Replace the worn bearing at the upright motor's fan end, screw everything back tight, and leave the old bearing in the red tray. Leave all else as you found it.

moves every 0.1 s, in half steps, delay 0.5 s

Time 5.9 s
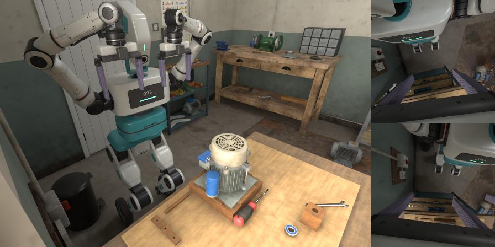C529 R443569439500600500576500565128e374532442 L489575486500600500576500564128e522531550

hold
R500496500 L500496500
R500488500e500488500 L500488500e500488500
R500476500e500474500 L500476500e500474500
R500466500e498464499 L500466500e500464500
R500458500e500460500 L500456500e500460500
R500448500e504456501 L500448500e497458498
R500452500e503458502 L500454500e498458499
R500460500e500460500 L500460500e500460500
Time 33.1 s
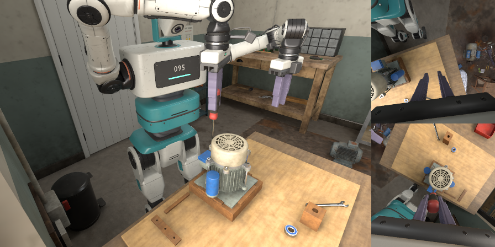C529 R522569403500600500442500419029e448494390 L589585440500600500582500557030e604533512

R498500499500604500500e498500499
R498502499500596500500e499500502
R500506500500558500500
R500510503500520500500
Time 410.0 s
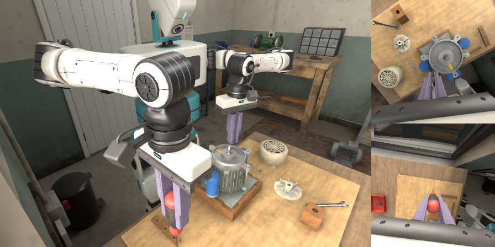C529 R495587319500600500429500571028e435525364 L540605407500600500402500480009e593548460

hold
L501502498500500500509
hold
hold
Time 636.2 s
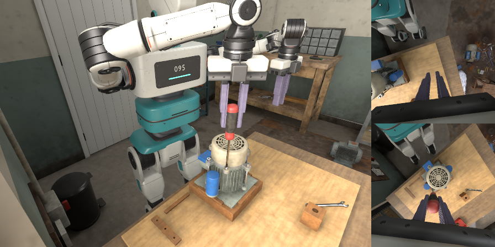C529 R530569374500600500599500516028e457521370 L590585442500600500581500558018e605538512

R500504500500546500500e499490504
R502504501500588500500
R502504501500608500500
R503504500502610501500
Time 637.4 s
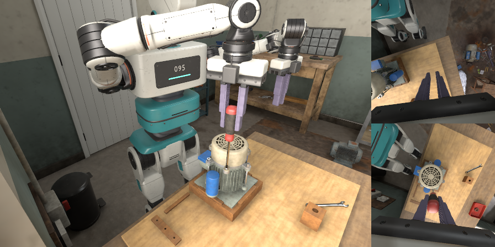C529 R530570374500600500572500431028e456516373 L590585442500600500581500558018e605538512

R501504498502610501500e501478516
R500504500500610500500
R499504502500610500500
R500504500500604500500
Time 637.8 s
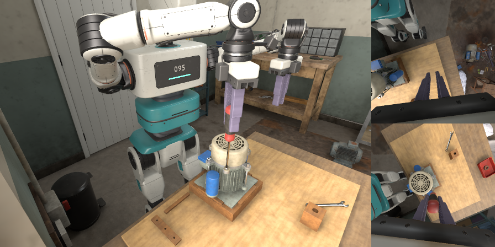C529 R530570374500600500497500400028e455512375 L590585442500600500581500558018e605538512

R500504500502566501500
hold
hold
hold
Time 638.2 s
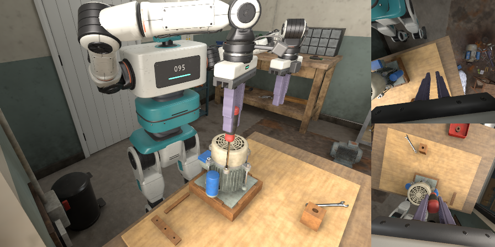C529 R530570374500600500424500435028e455507378 L590585442500600500581500558018e605538512

R500504500500546500500
R498504499500590500500e499480519
R498504499500604500500
R500504500500598500500
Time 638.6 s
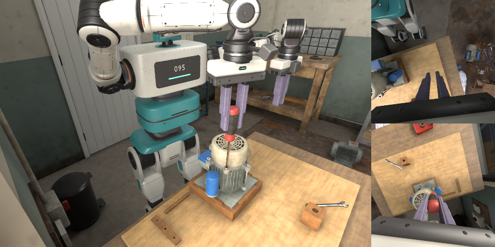C529 R530570374500600500405500468028e455506379 L590585442500600500581500558018e605538512

R500504500500562500500
R500504500500524500500
hold
R501504498502506501500
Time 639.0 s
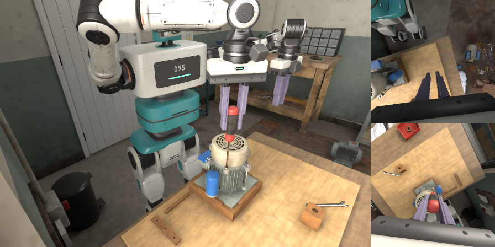C529 R530570373500600500400500509028e455503382 L590585442500600500581500558018e605538512

hold
hold
R497504500500544500500
R497504500500578500500
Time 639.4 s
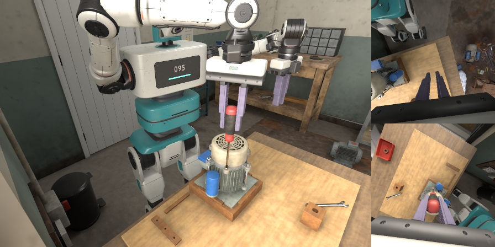C529 R530570374500600499410500543028e455501384 L590585442500600500581500558018e605538512

R500504500500558500500
hold
hold
hold
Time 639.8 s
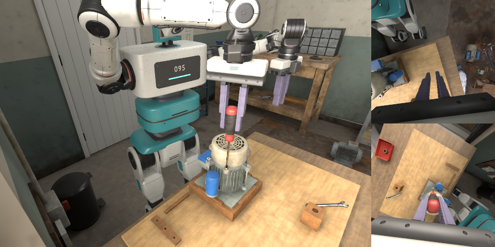C529 R530570373500600500412500547028e455501384 L590585442500600500581500558018e605538512

R500502500500494500500
R500500500500484500500
R498498499500486500500
R498496499
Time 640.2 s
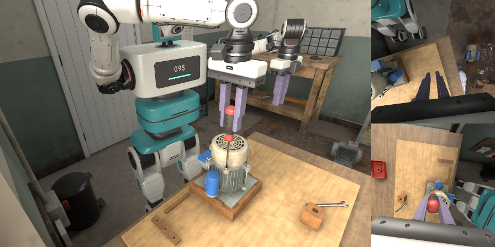C529 R530570374500600500430500572028e455500386 L590585442500600500581500558018e605538512

R500494500500498500500
R500490500500494500500
R500474500500476500500
R500456500500452500500
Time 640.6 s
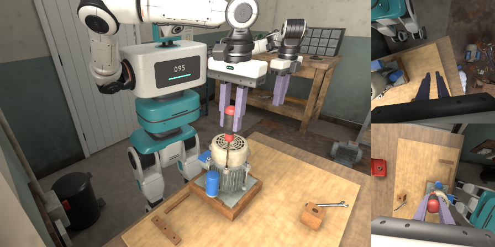C529 R530570374500600500425500567028e455500385 L590585442500600500581500558018e605538512

R502444501500426500500e506500502
R502442501499406502500e510502503
R507448505499398502500e516506502
R514458512502396501500e520508502
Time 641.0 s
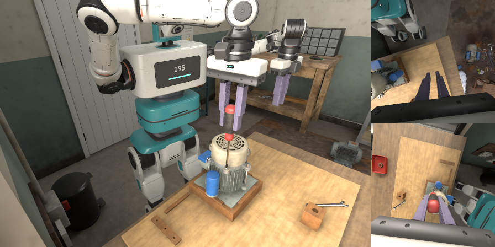C529 R529568374500600500422500562028e455500385 L590585442500600500581500558018e605538512

R524474525502396501500e529510508
R535488537500396500500
R541498542500396500500
R543500543500396500500
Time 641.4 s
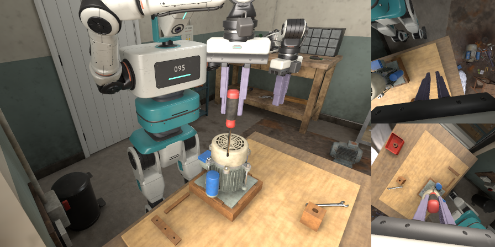C529 R530556374500600499400500507028e457501385 L590585442500600500581500558018e605538512

R543500543500396500500
R542500545501396498500
R542502545501396498500
R540506541500396500500
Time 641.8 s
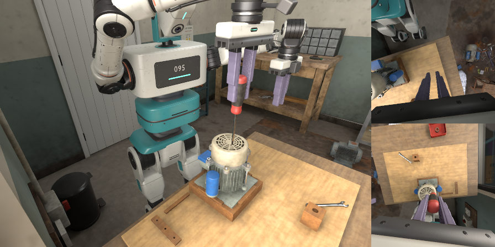C529 R536551380499600500426499433028e465503387 L590585442500600500581500558018e605538512

R531516532500396500500
R521530522500396500500
R510546510500396500500e503520482
R503556502502400501500e496524475
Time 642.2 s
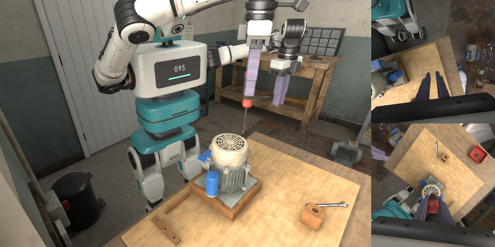C529 R545551390500600500496500400028e475507392 L590585442500600500581500558018e605538512

R498552499502416501500
R498540499500436500500
R500526500500464500500
R499516502500488500500
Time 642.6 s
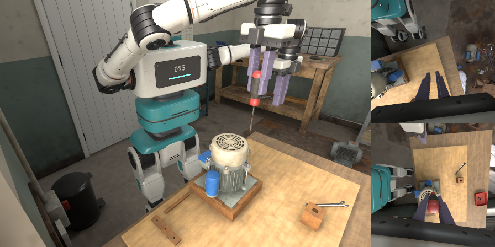C529 R552556396500600500569500428028e480512392 L590585442500600500581500558018e605538512

R500512500500498500500
R501510498
R500506500
hold
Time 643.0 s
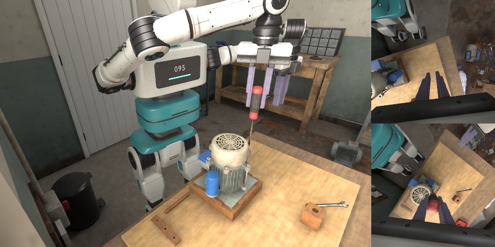C529 R552567396500600500597500477028e479517387 L590585442500600500581500558018e605538512

hold
hold
R500504500500544500500
R501504498500590500500
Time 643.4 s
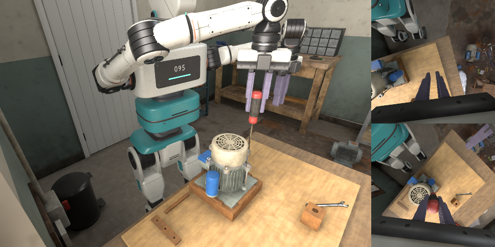C529 R552569396500600500598500480028e479518386 L590585442500600500581500558018e605538512

R501504498500604500500
R501504498500606500500
R501504498500606500500e496482509
R501504498500606500500
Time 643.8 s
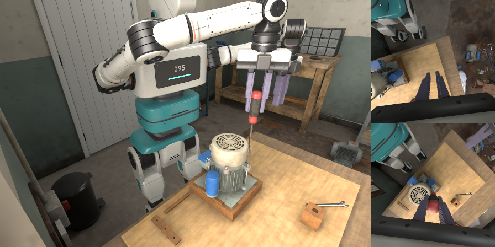C529 R552569396500600500594500467028e479517387 L590585442500600500581500558018e605538512

R500504500500606500500
R500504500500606500500
R500504500500606500500
R500504500500606500500
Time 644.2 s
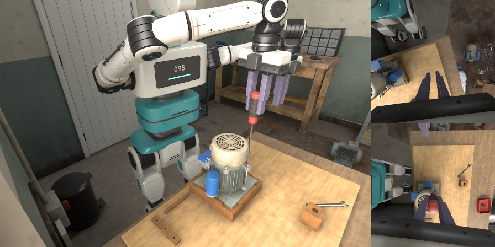C529 R552569396500600500542500409028e478514388 L590585442500600500581500558018e605538512

R500504500500606500500
R500504500500606500500e497482518
R500504500500606500500
R500504500500606500500
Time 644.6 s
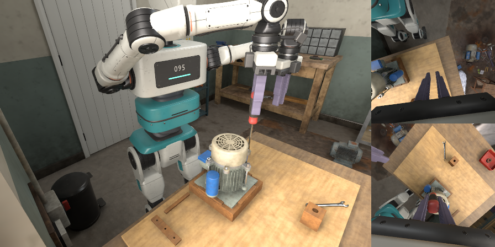C529 R552569395500600500463500407028e477511390 L590585442500600500581500558018e605538512

R500504500500606500500
R500504500500606500500
R499504502500606500500
R499504502500606500500e500478524
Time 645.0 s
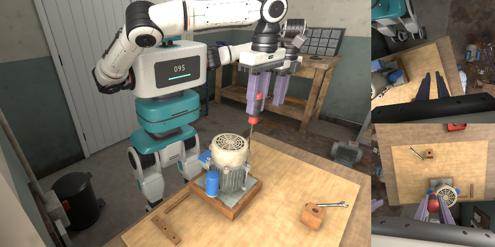C529 R552569395500600500407500463028e476508393 L590585442500600500581500558018e605538512

R499504502500606500500
R499504502499598502500
R502504501499560502500
R500504500500522500500
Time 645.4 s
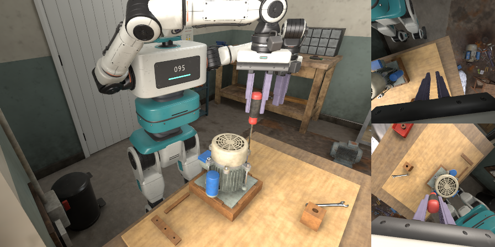C529 R551569395500600500409500542028e476504396 L590585442500600500581500558018e605538512

R500504500500504500500
hold
hold
R500498500
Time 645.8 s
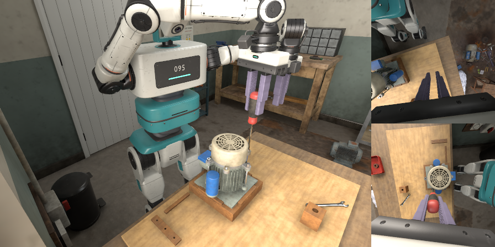C529 R551569395500600500454500589028e476501401 L590585442500600500581500558018e605538512

R500492500500492500500
R501490498500456500500
R501494498500416500500
R501500498500400500500
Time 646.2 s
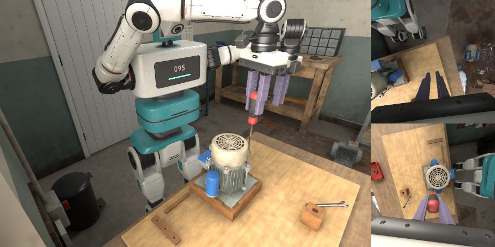C529 R551569395500600500456500590028e476501401 L590585442500600500581500558018e605538512

R501500498500398500500
R500500500500396500500
R500500500500396500500
R502500501500398500500
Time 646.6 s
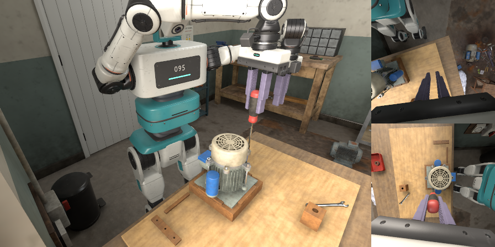C529 R551568395500600500428500570028e476502399 L590585442500600500581500558018e605538512

R502500501500398500500e504512491
R502500501500396500500
R502500501500396500500
R500500500500398500500
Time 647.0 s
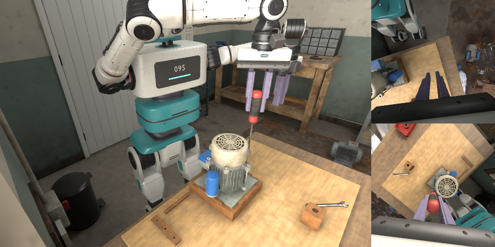C529 R551568395500600500400500498028e476506395 L590585442500600500581500558018e605538512

R502500501500398500500
R500500503500396500500
R499500502500396500500
R500500500500396500500
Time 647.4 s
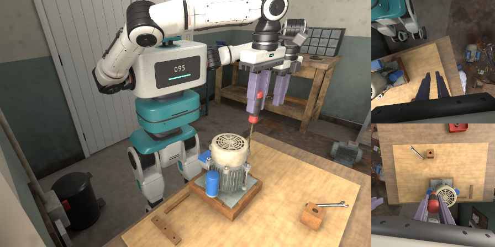C529 R552568395500600500431500427028e477509392 L590585442500600500581500558018e605538512

R500500500499398502500e505510496
R500500500499398502500
R499500502502396501500
R499500502502396501500
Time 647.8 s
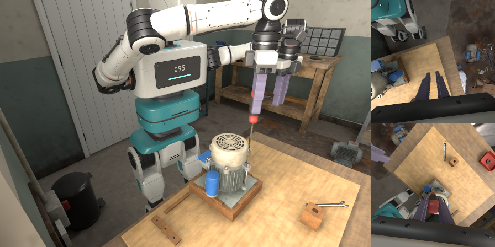C529 R552568396500600500503500400028e478513389 L590585442500600500581500558018e605538512

R499498502500398500500
R499500502500396500500
R498500499500396500500
R498500499500398500500e501506496
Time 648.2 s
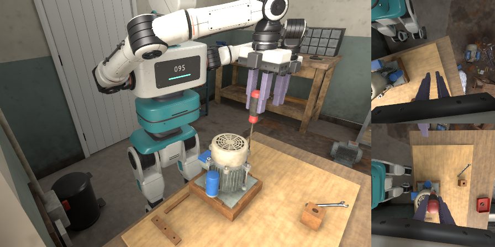C529 R552568396500600500574500432028e479516388 L590585442500600500581500558018e605538512

R497500500500404500500
R499506502499440502500
R500512500499480502500
hold
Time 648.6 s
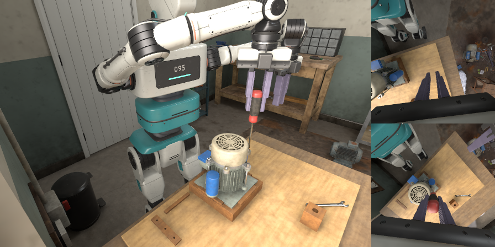C529 R552568396500600500600500505028e479519386 L590585442500600500581500558018e605538512

R500506500500508500500
R500506500500544500500
R500506500500584500500
R503506500500602500500
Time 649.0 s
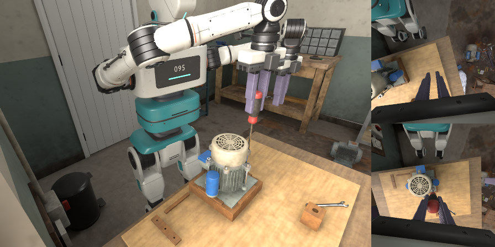C529 R551569396500600500587500549028e479520385 L590585442500600500581500558018e605538512

R503506500500604500500
R503506500500606500500
R501506498500606500500e497484508
R501506498500606500500
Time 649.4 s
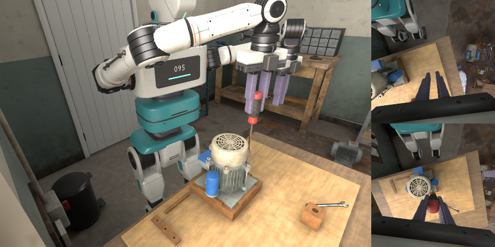C529 R551569396500600500598500519028e479519385 L590585442500600500581500558018e605538512

R501506498500606500500
R501506498500606500500
R501504498500606500500
R501506498500606500500
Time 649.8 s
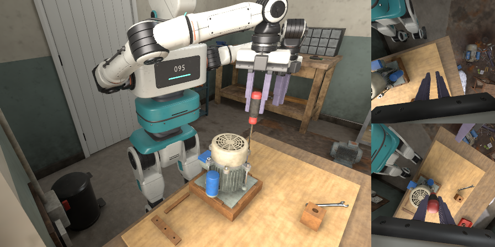C529 R552569396500600500583500444028e479517387 L590585442500600500581500558018e605538512

R501506498499604502500e497482515
R500504500499604502500
R500504500500606500500
R498504499500606500500
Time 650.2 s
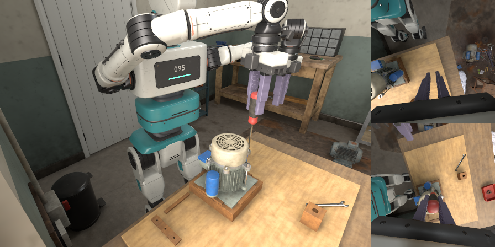C529 R552569396500600500517500402028e478514388 L590585442500600500581500558018e605538512

R498504499500606500500
R500504500499606502500
R500504500499606502500
R500504500499606502500
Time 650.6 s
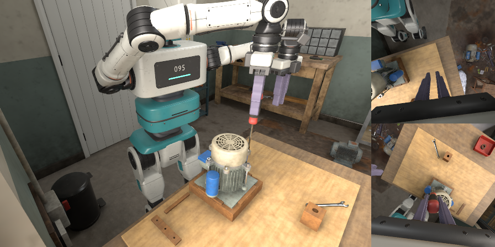C529 R552569395500600500442500418028e477510391 L590585442500600500581500558018e605538512

R498504499500606500500e496480519
R497504500500606500500
R499504502499604502500
R499504502499604502500
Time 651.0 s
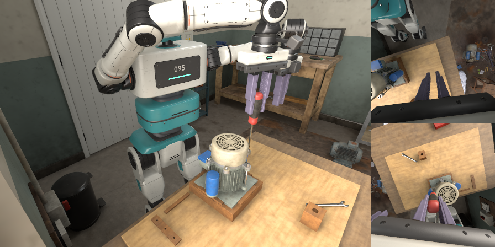C529 R552569395500600500401500484028e477507394 L590585442500600500581500558018e605538512

R499504502500598500500
R500504500500560500500
R500504500499520502500
hold
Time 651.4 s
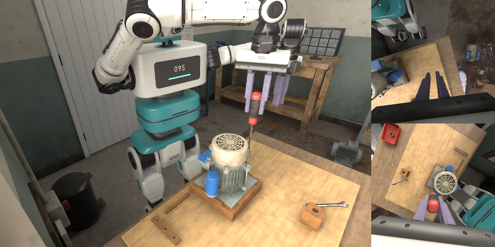C529 R551569395500600500420500560028e476503398 L590585442500600500581500558018e605538512

hold
R500498500
R500492500500494500500
R500492500500456500500
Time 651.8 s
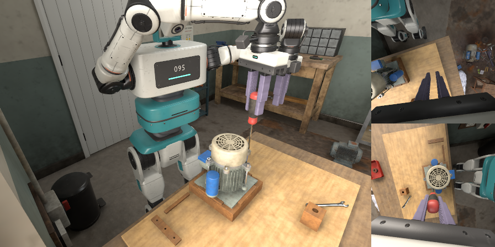C529 R551570395500600500455500589028e476501400 L590585442500600500581500558018e605538512

R501496498500418500500
R501500498500400500500
R501498498500398500500e499512484
R500498500500398500500
R502500501500396500500
